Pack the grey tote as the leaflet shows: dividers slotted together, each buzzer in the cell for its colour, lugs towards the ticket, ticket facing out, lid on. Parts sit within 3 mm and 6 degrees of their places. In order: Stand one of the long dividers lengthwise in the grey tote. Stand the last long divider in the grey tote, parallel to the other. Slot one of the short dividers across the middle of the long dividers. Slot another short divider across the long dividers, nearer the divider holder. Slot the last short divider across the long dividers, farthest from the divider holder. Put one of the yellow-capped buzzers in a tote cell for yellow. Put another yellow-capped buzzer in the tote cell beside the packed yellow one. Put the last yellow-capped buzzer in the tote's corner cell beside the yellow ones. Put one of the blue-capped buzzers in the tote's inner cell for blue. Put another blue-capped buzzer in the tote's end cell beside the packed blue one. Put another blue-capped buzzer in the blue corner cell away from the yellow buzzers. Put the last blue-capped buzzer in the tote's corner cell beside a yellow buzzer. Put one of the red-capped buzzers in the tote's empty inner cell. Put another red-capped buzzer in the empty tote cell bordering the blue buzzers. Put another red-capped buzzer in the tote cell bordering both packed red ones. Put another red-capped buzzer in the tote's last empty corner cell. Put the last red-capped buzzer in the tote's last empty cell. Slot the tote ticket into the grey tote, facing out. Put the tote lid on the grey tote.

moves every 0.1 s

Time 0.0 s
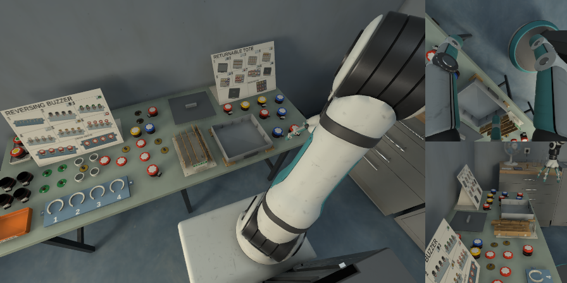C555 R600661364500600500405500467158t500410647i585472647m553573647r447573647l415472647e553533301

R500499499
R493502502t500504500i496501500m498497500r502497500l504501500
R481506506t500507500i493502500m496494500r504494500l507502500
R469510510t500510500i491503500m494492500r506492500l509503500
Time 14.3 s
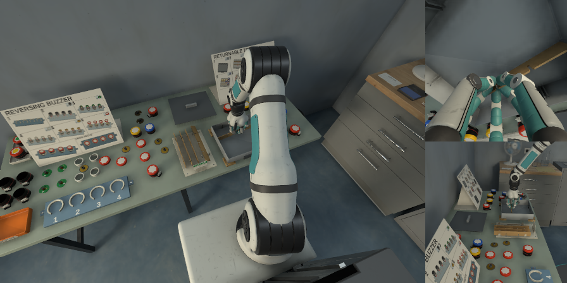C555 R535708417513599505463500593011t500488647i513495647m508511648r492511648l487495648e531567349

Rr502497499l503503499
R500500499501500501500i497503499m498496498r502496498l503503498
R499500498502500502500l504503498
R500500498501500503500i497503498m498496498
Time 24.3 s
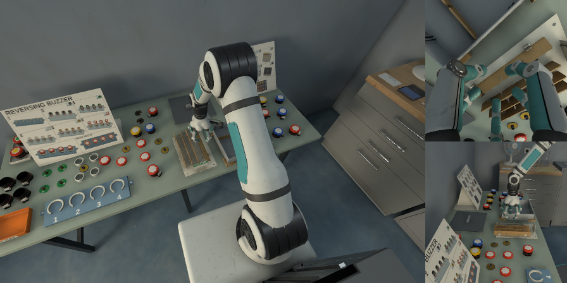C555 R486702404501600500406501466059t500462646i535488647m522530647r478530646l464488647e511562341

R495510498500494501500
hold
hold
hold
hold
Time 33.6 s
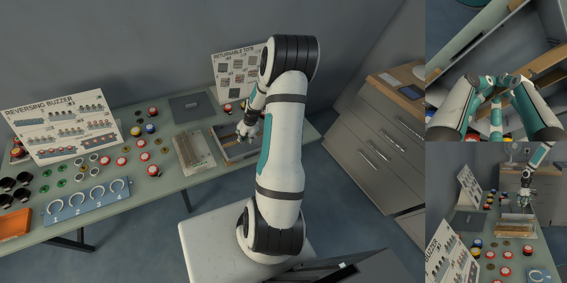C555 R542705399498600504464495593010t500487645i511495646m507511647r492511646l489495646e540557341

R500503499
R500504499
R500505499
R500506499
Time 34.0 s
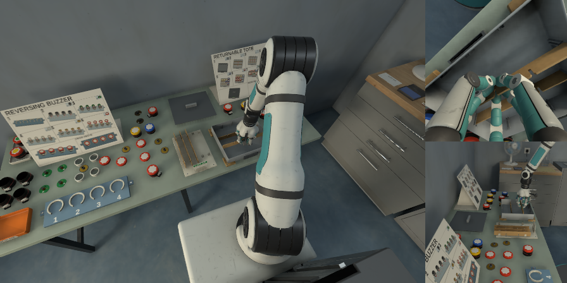C555 R542707399498600503464496593010t500487645i511495646m507511647r492511646l489495646e539559343

R500506499
R500504499
hold
R500499499
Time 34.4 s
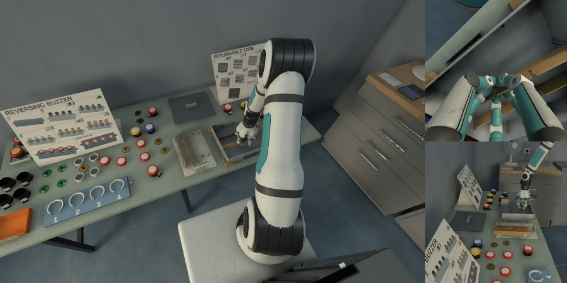C555 R542709399498600503464496593010t500487645i510495646m507511647r492511646l489495646e540560344

hold
hold
hold
R500499500
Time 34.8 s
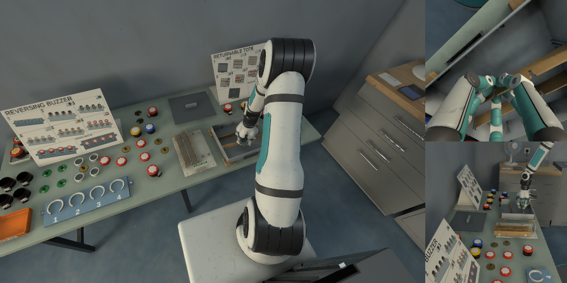C555 R542709399498600503464496593010t500487645i510495646m507511647r492511646l489495646e540560344

R500500500500500499500
R500502499501500498500
R500504499501500497500
R500504499501500497500
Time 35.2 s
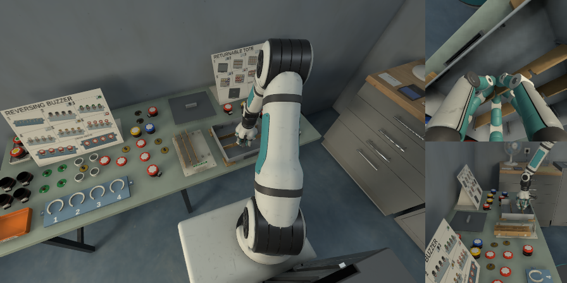C555 R542711399501600504464497593010t500487645i510495646m507511647r492511646l489495646e539561344

hold
R500500499
hold
hold
R500503499
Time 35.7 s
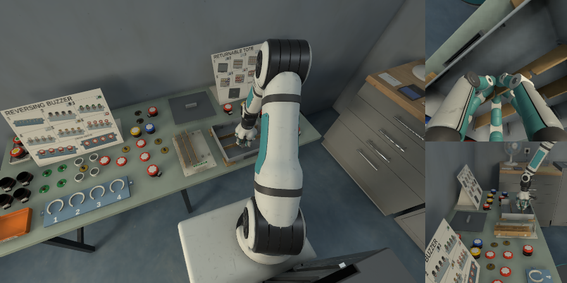C555 R542711399502600505464497593010t500487645i510495646m507511647r492511646l489495646e538561345

R500507499
R501508499
R501507499501500501500
Rt500499500i501501499m500499498r500499499l500501499
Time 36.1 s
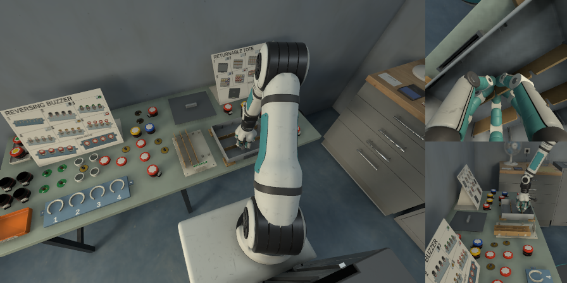C555 R542715399501600505464496593010t500487645i511495646m507511647r492511646l489495646e539563346

R501500498t500494501i507499500m504504500r497504500l493499500
Rt500490501i511498501m507507500r494507500l489498501
Ri511498501m507507500r494507500l489498501
Ri507498501r496505501l493498501
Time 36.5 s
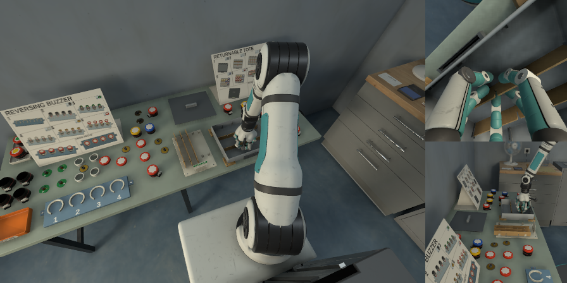C555 R542715399501600505464496593028t500477646i521493646m513517646r487518646l479493646e539563346

Rl497499500
hold
Rm500500501
R500497499
R500487499
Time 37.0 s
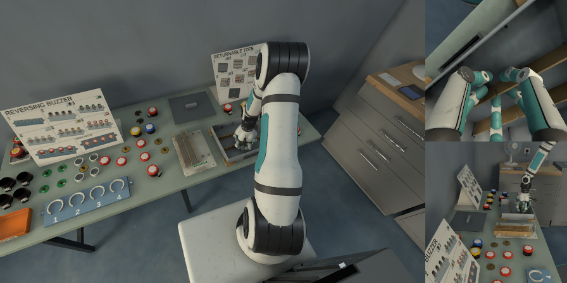C555 R542714399501600505464496593031t500477646i523493647m514519647r486519647l477493646e539563346

R499476498
R496468498499498500500
R489465498499493500500
R474475498499482499500
